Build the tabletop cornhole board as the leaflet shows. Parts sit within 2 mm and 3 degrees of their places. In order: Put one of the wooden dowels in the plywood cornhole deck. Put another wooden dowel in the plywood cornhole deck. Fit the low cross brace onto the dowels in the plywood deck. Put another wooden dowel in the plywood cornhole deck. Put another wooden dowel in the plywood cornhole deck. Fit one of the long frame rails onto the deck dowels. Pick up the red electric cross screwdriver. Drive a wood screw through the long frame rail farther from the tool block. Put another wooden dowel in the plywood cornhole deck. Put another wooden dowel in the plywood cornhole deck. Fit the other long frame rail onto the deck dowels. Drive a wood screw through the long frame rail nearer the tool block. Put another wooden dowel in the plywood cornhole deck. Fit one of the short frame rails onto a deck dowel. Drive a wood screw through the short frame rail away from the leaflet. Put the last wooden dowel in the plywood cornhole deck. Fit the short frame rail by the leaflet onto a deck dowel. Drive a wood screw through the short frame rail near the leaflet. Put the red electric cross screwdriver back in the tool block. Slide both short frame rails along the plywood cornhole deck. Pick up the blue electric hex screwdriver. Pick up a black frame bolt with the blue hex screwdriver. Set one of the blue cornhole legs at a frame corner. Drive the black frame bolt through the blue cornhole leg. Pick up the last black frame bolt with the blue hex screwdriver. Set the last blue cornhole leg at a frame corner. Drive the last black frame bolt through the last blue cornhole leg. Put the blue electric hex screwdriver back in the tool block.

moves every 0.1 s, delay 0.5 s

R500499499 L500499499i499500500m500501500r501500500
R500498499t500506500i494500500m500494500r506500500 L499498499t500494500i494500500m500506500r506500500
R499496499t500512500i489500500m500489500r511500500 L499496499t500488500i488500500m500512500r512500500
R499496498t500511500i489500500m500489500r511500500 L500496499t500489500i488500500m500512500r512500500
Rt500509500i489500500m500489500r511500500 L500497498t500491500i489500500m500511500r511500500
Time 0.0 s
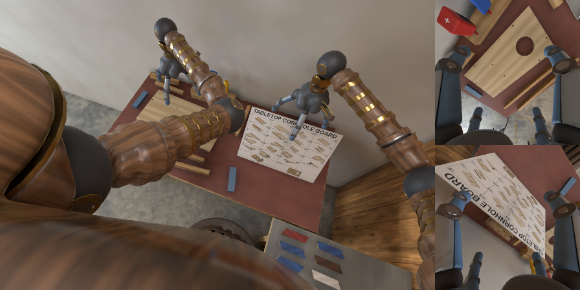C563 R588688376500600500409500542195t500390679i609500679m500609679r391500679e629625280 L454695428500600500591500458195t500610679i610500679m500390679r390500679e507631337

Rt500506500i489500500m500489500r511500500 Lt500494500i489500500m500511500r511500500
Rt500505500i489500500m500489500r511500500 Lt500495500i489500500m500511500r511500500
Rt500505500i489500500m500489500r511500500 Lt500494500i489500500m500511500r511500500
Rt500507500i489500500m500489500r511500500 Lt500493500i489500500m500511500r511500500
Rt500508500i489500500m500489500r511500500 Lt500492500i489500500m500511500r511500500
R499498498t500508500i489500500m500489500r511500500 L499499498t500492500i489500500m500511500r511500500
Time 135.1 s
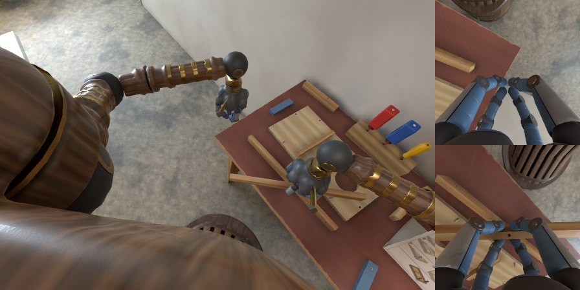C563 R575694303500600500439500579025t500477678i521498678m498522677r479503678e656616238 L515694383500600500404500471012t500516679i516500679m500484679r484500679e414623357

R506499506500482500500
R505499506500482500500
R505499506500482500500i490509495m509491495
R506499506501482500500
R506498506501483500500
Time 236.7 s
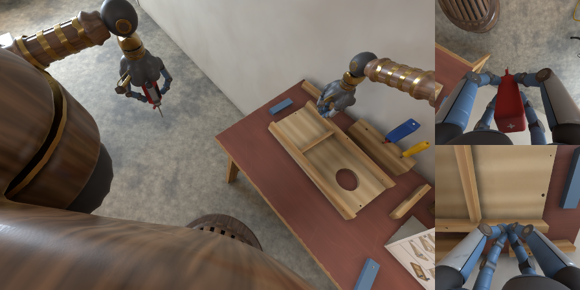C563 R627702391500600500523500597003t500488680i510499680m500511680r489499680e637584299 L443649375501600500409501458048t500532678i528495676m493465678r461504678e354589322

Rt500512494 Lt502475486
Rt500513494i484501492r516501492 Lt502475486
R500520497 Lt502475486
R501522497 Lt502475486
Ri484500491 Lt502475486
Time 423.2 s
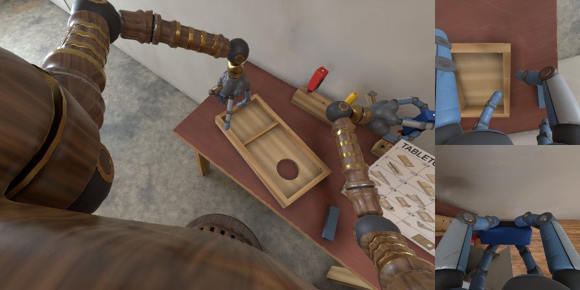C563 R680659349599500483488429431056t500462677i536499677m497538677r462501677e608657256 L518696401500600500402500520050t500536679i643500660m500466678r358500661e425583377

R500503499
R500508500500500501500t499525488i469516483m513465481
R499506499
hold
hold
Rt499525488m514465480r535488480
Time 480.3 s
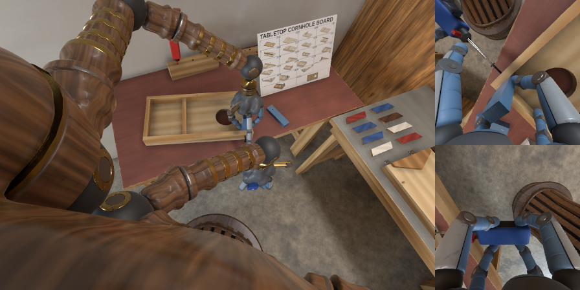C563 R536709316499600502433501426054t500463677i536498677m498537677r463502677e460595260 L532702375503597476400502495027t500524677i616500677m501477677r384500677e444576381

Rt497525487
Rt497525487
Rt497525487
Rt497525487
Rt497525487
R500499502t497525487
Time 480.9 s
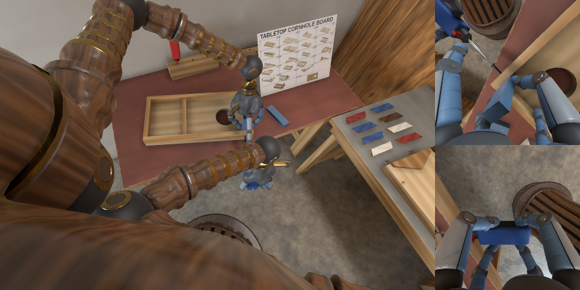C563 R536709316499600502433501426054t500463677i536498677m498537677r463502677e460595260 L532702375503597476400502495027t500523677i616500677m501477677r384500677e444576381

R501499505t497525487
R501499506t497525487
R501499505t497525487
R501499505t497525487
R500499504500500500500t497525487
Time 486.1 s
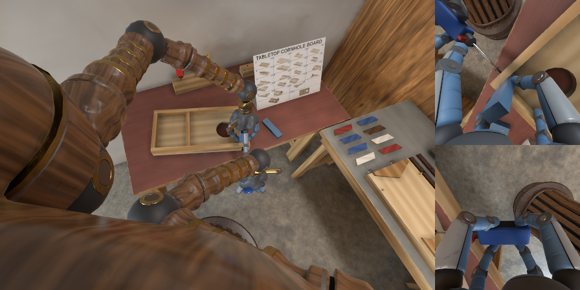C563 R536739320499600501433501426054t500463677i536498677m498537677r463502677e469612263 L533732375503597476400502495027t500523677i616500677m502476676r384500677e451598377

R500498501t497525487e501488513 L499512495
R500498502t497525487e501489513 L499512494
R501498503t497524487e502493511 L499512493
R500498504t497524487 L499512492
R499498504t497524488r534478480
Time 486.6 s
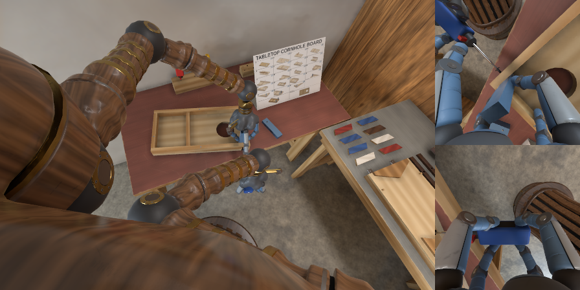C563 R536739320499600501433501426054t500463677i536498677m498537677r463502677e469611265 L533732375503597476400502495027t500523677i616500677m503477676r384500677e452598377

R499498504t497524488 L500513492
Rt497523488m521467482
Rt497523488
R500498504t497523488
Rt497523488m521467481
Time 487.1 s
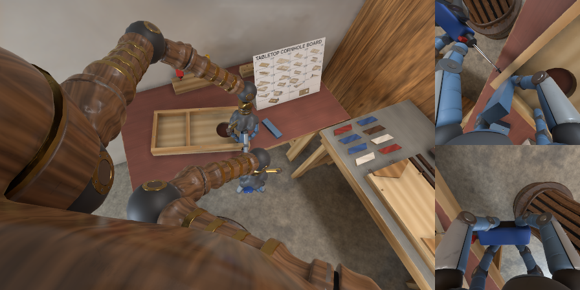C563 R536739320499600501432500426054t500464676i537499677m498537677r463503677e469608268 L533732375503597477400502495027t500523677i616500677m502476676r384500677e451598377

R500498504t497523488
Rt497523488
R500497504t497523488
Rt497523488
R500498504t497523488
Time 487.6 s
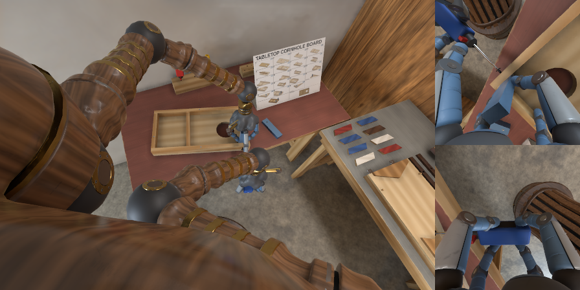C563 R536739321500600501432500426054t500464676i537499677m498537677r463503677e469608269 L533732375503597477400502495027t500523677i616500677m502476676r384500677e451598377

Rt497523488
R500498504t497523488
Rt497523488
Rt497523488
Rt497523488
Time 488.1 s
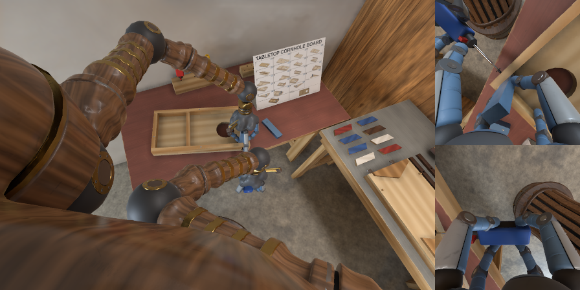C563 R536739321500600500432500426054t500464676i537499677m498537677r463503677e469608269 L533732375503597477400502495027t500523676i616500677m502476676r384500677e451598377

R500498504t497523489
Rt497523489
Rt497523489
Rt497523489
Rt497523488
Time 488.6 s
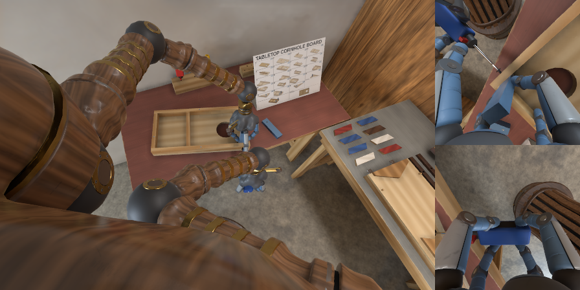C563 R536739321500600500432500426054t500464676i537499677m498537677r463503677e469608269 L533732375503597477400502495027t500523676i616500677m502476676r384500677e451598377

Rt497523488
Rt497523488
Rt497523489
R500498504t497523489
R500498506t497523489
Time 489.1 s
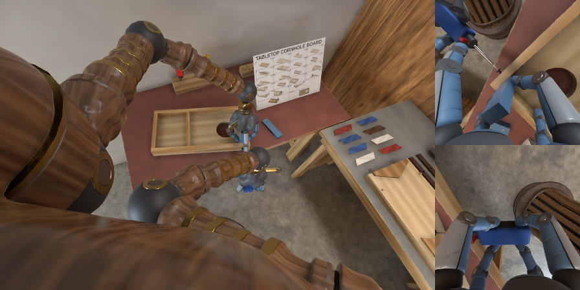C563 R536739321500600501432500426054t500464677i537499677m498537677r463503677e469608269 L533732375503597477400502495027t500523676i616500677m502476676r384500677e451598377

Rt497523489
R499498506t497523489
Rt497523489 L499513491
Rt497523489
Rt497523488
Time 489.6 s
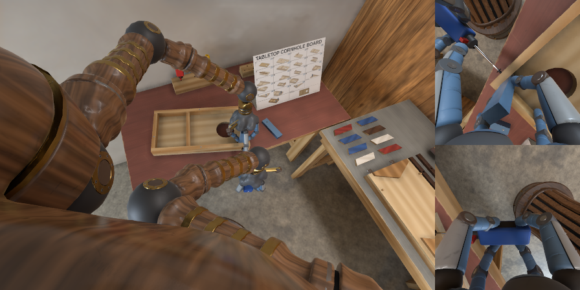C563 R536739322500600500432500426054t500464677i537499677m498538677r463503677e470608269 L533732375503597477400502495027t500523676i616500677m501476676r384500677e451598377

R500498505t497523488
Rt497523488
R499498505t497523488
R499498505t497523488
Rt497523488
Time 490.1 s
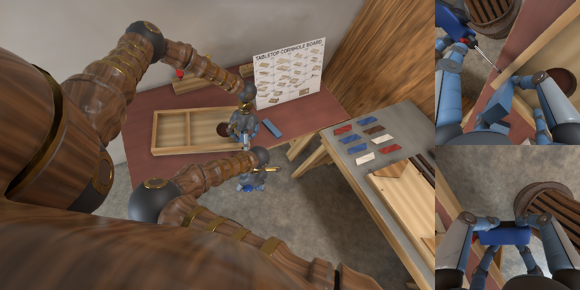C563 R536739322500600501432500427054t500464677i537499677m498538677r463503677e470608270 L533732375503597477400502495027t500523676i616500677m501476676r384500677e451598377

R499498506t497523488m521466480
Rt497523488
Rt497522489
Rt497522489
Rt497522489
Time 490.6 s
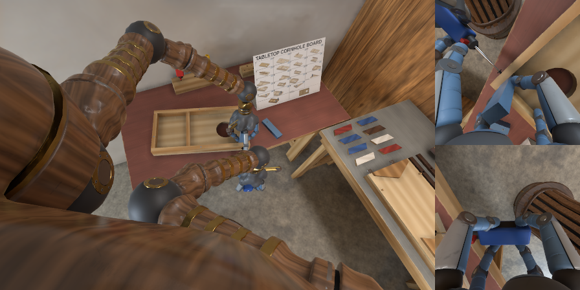C563 R536739322500600500432500427054t500464677i537499677m498538677r463503677e470608270 L533732375503597477400502495027t500523676i616500677m501476676r384500677e451598377

R499498506t497523488
Rt497523488
Rt497522489
Rt497522489
Rt497522489
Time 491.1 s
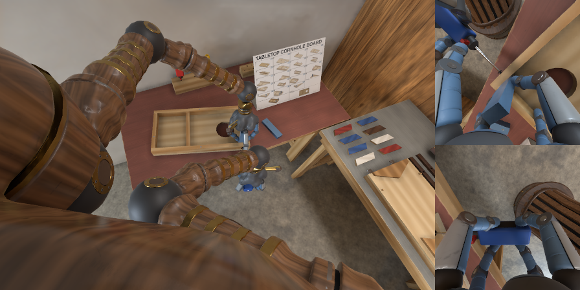C563 R536739323500600500432500427054t500464677i537499677m498537677r463503677e470608270 L533732375503597477400502495027t500523676i616500677m501476676r384500677e451598377

Rt497522488
Rt497522488
Rt497522489
Rt497522489
R499498505t497522489
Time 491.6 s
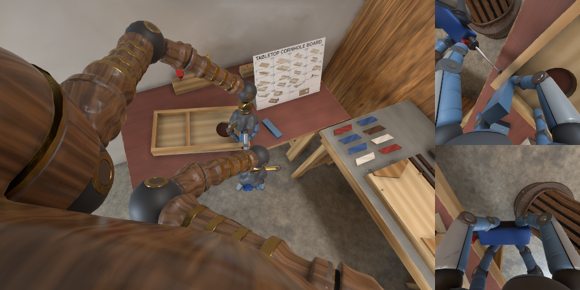C563 R536739323500600500432500427054t500464677i537499677m498537677r463503677e470608270 L533732375503597477400502495027t500523676i616500677m501476676r384500677e451598377

R499498506t497522489
Rt497522489
Rt497522489
Rt497522489
Rt497522489
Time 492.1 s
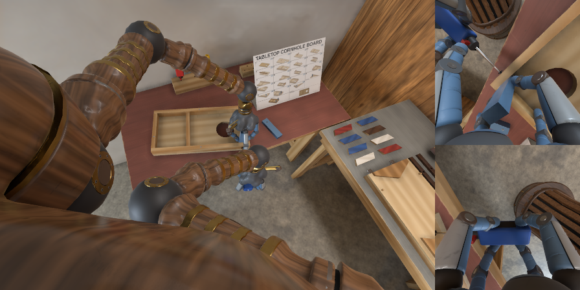C563 R536739323500600500432500427054t500464677i537499677m498538677r463503677e470608270 L533732375503597477400502495027t500523676i616500677m501476676r384500677e451598377

Rt497522489
Rt497522489
Rt497522489
Rt497522489
Rt497522489
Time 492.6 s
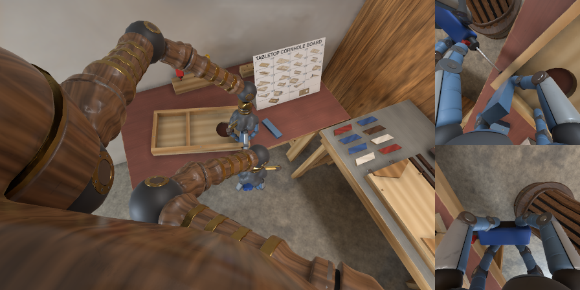C563 R536739323500600500432500427054t500464677i537499677m498538677r463503677e470608270 L533732375503597477400502495027t500523676i616500677m501476676r384500677e451598377

R500498505t497522489
R499498506t497522489
Rt497522489
Rt497522489
Rt497522489
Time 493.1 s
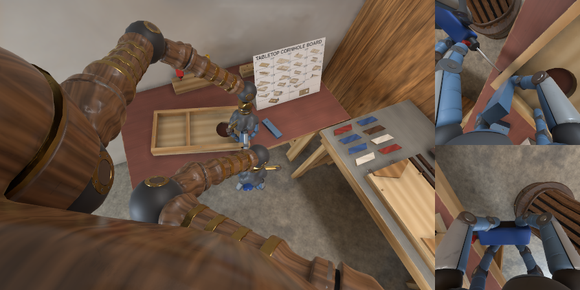C563 R536739323500600500432500427054t500464677i537499677m498537677r463503677e470608270 L533732375503597477400502495027t500523676i616500677m501476676r384500677e451598377

Rt497522489
Rt497522489
Rt497522489
Rt497522489
Rt497522489
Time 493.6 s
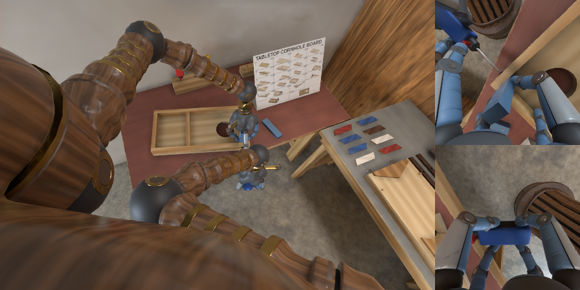C563 R536739324500600500432500427054t500464677i537499677m498538677r463503677e470608271 L533732375503597477400502495027t500523676i616500677m501476676r384500677e451598377

Rt497522489
Rt497522489
R499498505t497522489
R499498506t497522489
Rt497522489
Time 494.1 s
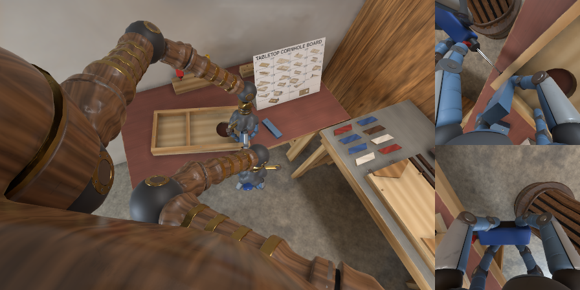C563 R536739324500600501432500427054t500464677i537499677m498537677r463503677e470608271 L533732375503597477400502495027t500523676i616500677m500476676r384500677e451598377

Rt497522489
Rt497521489m521465479
Rt497520490m521464478r535477478
Rt497519491
R499497504501500504500t497518492m522462476
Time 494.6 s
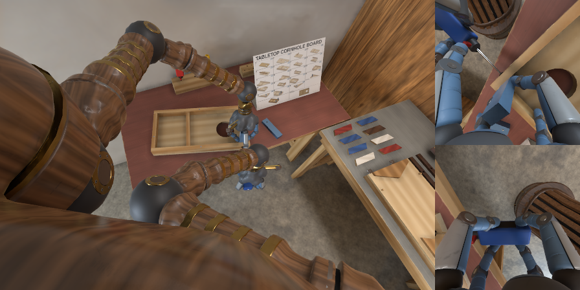C563 R536739324500600501432501427054t500464676i537499677m498538678r463504677e470608271 L533732375503597477400502495027t500523676i616500677m500476676r384500677e451598377

Rt497518492
Rt497518492i467519481
Rt497518492r536476476
R499498501t497517493 L500512493
R499498497t497517493m521462476 L500512494
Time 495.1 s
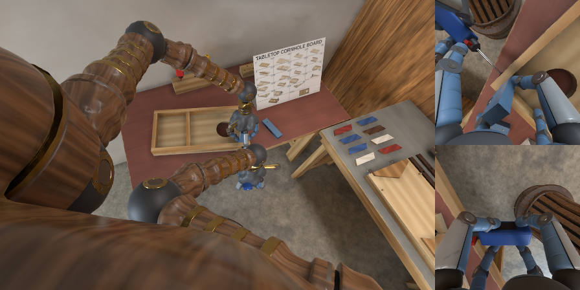C563 R536739324503600501432502426054t500466675i536500676m498540679r462505678e470608270 L533732375503597477400502495027t500523676i616500677m500476676r384500677e451598377

R500499495t497518492 L499513495
R501499493t497518492i468520482 L499512496
R501499489t497518492 L499510497
R502499483t497518492 L499507497
R503500477t497519491e500495505 L499502499
R503500474t500522490i468503483m504465480r536498479e501489512 L499499501
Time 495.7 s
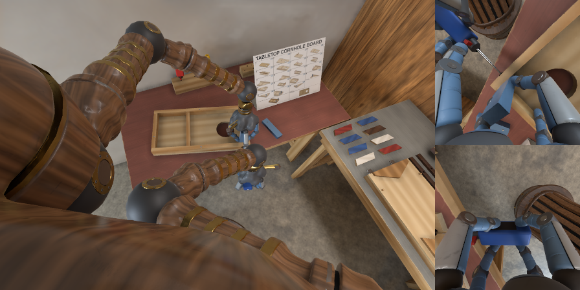C563 R536739324503600501432503426054t500465675i536499676m497539679r462504678e469607268 L533732374503597476400502495027t500523676i616500677m500476676r384500677e451598376

R503500478e503493512 L499499504
R503500484
Rt500523489m503468481r534495481
hold
Ri468507483
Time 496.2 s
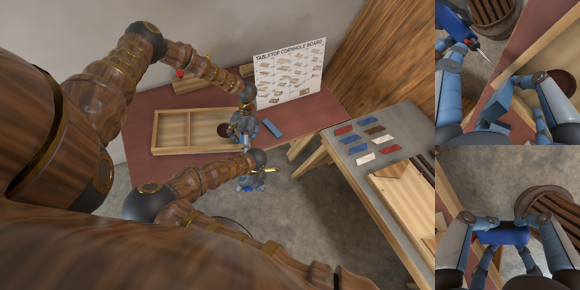C563 R536739319503600503433504426053t500463676i535496676m496536678r461501679e467604267 L533732372503597475400502495027t500523677i616500677m505476677r384500677e451598376

R500499499500500501500
Rr534493482
Lt500482490m498527485
Lt500495498m500508497
Ri468508482m503468482 Lt500501500m500499500
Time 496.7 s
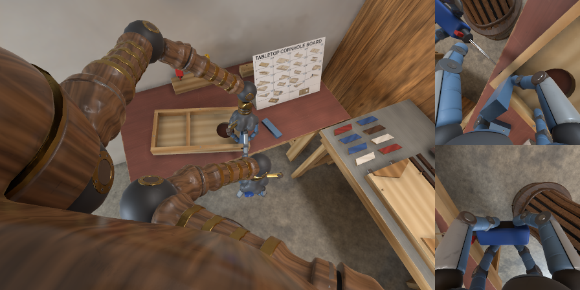C563 R536739315499600501432501426051t500464677i534494676m497535676r462504678e467604269 L532732373503597476400502495027t500523677i616500677m504476677r384500677e450598376

Lt500501500
Rr534492481 Lt500502499m500499499
Lt500502499m500499499
Lt500507500i507500497m499494500r493500496
Lt500507501i517500491m497492501r483500491
Ri468509482r534492481 Li521500487m496493501r477500486
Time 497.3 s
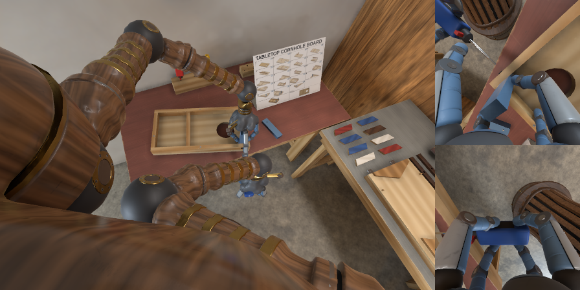C563 R536739315499600501432500426052t500463677i534495676m496535676r462503678e468604269 L532731374503597476400502495031t500525678i616500677m504474678r384500677e450598376

Lt500503501i519500487m497496501r482500488
Li512500491r488500491
Li509500492r492500493
Rr534491481 Li506500495r494500495
hold
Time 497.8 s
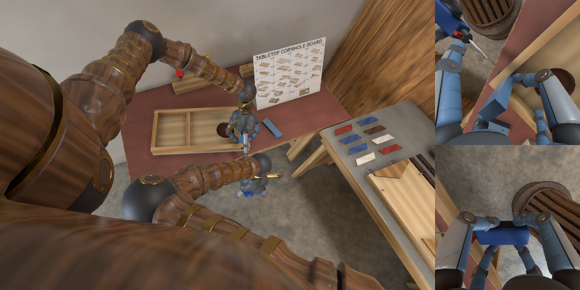C563 R536739315499600501432500426052t500463677i534495676m496535676r462503678e468604269 L532732374503597476400502495045t500532678i627500672m502468678r373500672e450598376

Lr498500498
L500496500
L500484503e498489503
L499470506e495479506
Ri469510482r534490481 L499459508e491474507
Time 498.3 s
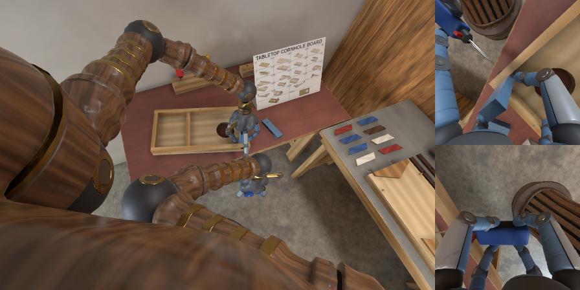C563 R536739315499600501432500426052t500463677i534495676m495535676r461502678e468604269 L532732374503597476400502495049t500534678i645500658m500465678r355500659e450598376

R501496498 L497455511500499500500e487474506
R501482498 L489460519500497500500e483477504
R502468498501501500500e492484497 L482470526499495500500e479483502
R508459501501503500500e492491491 L483483521499495500500
R514459503500504500500e495499491 L492494508
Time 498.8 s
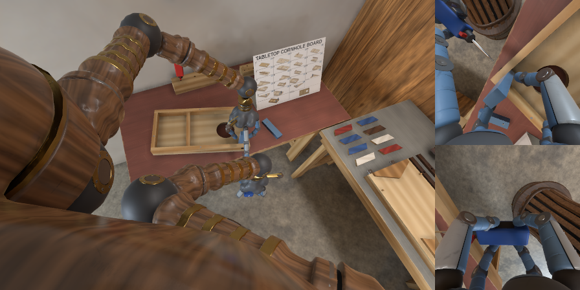C563 R536739315499600501432500426052t500463677i534495676m495535676r461502678e468604269 L532723376503597477400502495049t500534679i646500658m500465678r354500658e447589378

R510474501t500524488m506469483e499502496
hold
hold
hold
R500499499
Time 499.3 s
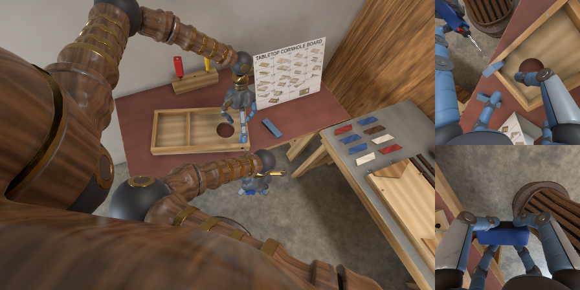C563 R539724315499600502430501428052t500463677i533496676m494535676r461502678e464600265 L526707387505597476401503489049t500534679i646500658m500465678r354500658e439580380

R500498499
L500499498
R500499499 L500499498
hold
hold
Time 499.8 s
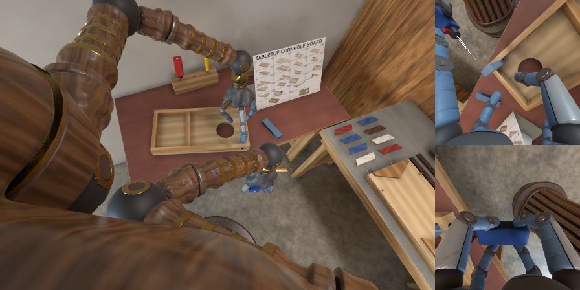C563 R540721315499600501429500429052t500463677i533496676m494535676r461502678e464600265 L525707387505597476401502489049t500534679i646500658m500465678r354500658e439580380

hold
R501496498m507469483r534490482e501497502 L500496499e501500500
R501489498e501490502 L500489498e501493500
R500481499e501482502 L500482498e501486500
R500476499e500478502 L501477498e501482500
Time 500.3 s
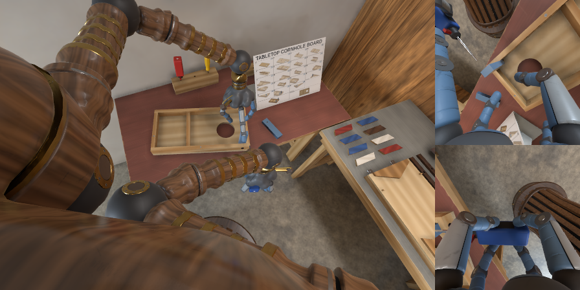C563 R540721315499600501429500429052t500463677i533496676m494535676r461502678e464600265 L525707387505597476401502489049t500534679i646500658m500465678r354500658e439580380

R500476498e500479502 L501477498e501482500
R500481498e501482501 L500481499e501485500
R500488499e502487502 L500488499e503490499
Re502495502 Le503497499
hold
hold
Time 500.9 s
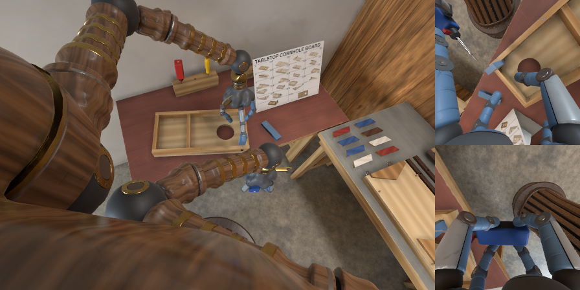C563 R540720315499600501429500429052t500463677i533496676m494535676r461502678e464598265 L525706386505597476401502489049t500534679i646500658m500465678r354500658e438578380

Ri468510481m508469483r534489482
hold
R505493500500501500500 L497497502
R513482503500504500500e503496510 L495497505500499500500
R514479504501504500500e503500506
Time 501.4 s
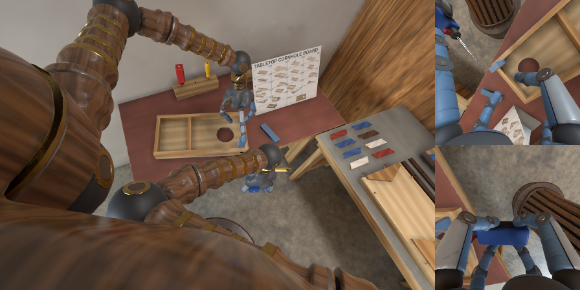C563 R540721315499600501429500429052t500463677i533496676m494535676r461502678e464600265 L525707386505597476401502489049t500534679i646500658m500465678r354500658e439580379

R508488502501502500500e502502502
R503496499e502502502
hold
hold
hold
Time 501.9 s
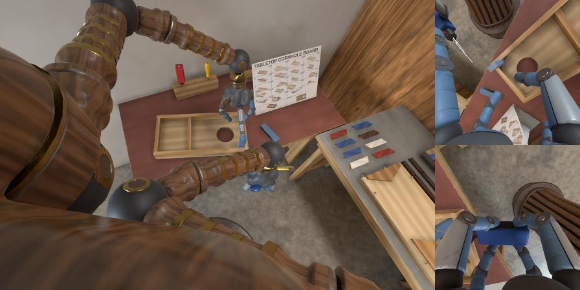C563 R543716316499600501427500432052t500463677i533496676m494535676r461502678e465599266 L524706388505597476401502488049t500534679i646500658m500465678r354500658e438580379

R500498499t500525487m509469483r534488482
R500494499e501495502 L501494499e502497500
R500486499e501487502 L501486498e502489500
R501479498e501481502 L500479498e501483500
R501476498e501478503 L500477498e500482500
R500477498e501479503 L500477498e501482500
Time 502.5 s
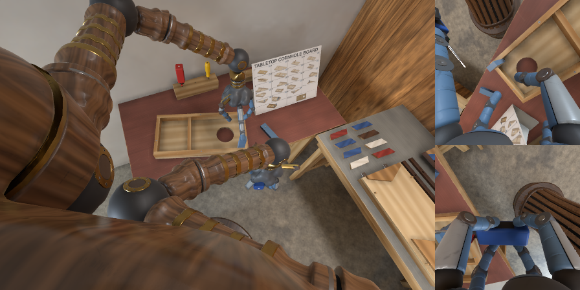C563 R544715317499600501426500432052t500463677i533496676m494535676r461502678e465599266 L524706388505597476401502488049t500534679i646500658m500465678r354500658e437580379

R500482499e502483502 L501482498e502485500
R500490499e503491502 L501491498
hold
hold
hold
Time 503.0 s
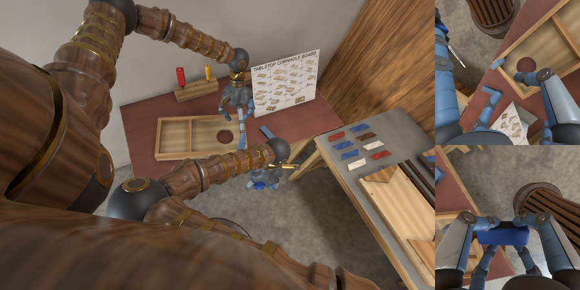C563 R544714317499600502426500432052t500463677i533496676m494535676r461502678e464598266 L524705388505597476401502488049t500534679i646500658m500465678r354500658e437578380

hold
R512489502500503500500m510469484 L495498504500498500500
R521481506500506500500e508502515 L495498505
R515485505e507506508
R506495500
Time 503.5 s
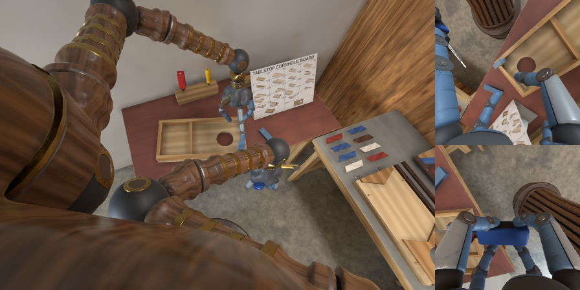C563 R544715317499600501426500432052t500463677i533496676m494535676r461502678e465600266 L524707388505597476401502488049t500534679i646500658m500465678r354500658e438580379

hold
hold
hold
hold
R500496499 L500497499
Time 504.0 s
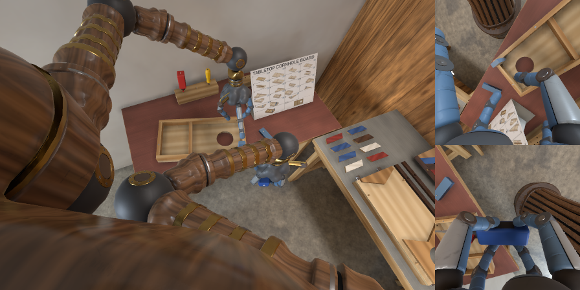C563 R550710319499600501423500436052t500463677i533496676m495535677r461502678e467601269 L523706390506597476401502486049t500534679i646500658m500465678r354500658e436580379

R501489499e501490503 L501490499e502493500
R501481499r533487483e501482502 L501482498e502484500
R501477498e501478502 L501477498e502481500
R500477497e501478502 L500477497e501482500
R500479498e501480502 L500479498e502483500
